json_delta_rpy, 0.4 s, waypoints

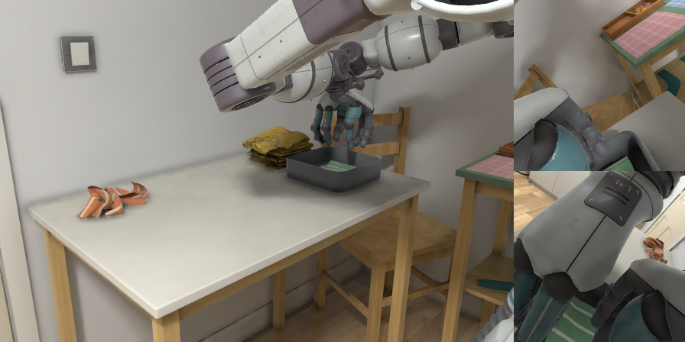R 587 -450 108, 0 -1 -100, 11 99 -1, 27, tips 21 34 153, 30 82 155, 6 82 154. L 498 -439 109, 1 -1 -100, 12 99 0, 27, tips 21 -35 153, 30 -82 155, 5 -82 155. Camera -117 753 439, 61 -73 -30, -77 -64 0

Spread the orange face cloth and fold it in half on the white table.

{"right": {"position": {"x": 8.8, "y": 12.6, "z": 44.5}, "rotation": {"roll": 0.4, "pitch": 0.3, "yaw": -0.5}, "grip": 0.25, "thumb": {"thumb_x": 0.0, "thumb_y": -2.1, "thumb_z": 0.0}, "index": {"index_x": 0.0, "index_y": 1.0, "index_z": 0.0}, "middle": {"middle_x": 0.0, "middle_y": 0.9, "middle_z": 0.0}}, "left": {"position": {"x": 1.9, "y": 25.6, "z": 44.1}, "rotation": {"roll": 0.1, "pitch": 0.1, "yaw": 0.0}, "grip": 0.25, "thumb": {"thumb_x": 0.0, "thumb_y": 2.1, "thumb_z": 0.0}, "index": {"index_x": 0.0, "index_y": -1.0, "index_z": 0.0}, "middle": {"middle_x": 0.0, "middle_y": -1.0, "middle_z": 0.0}}}
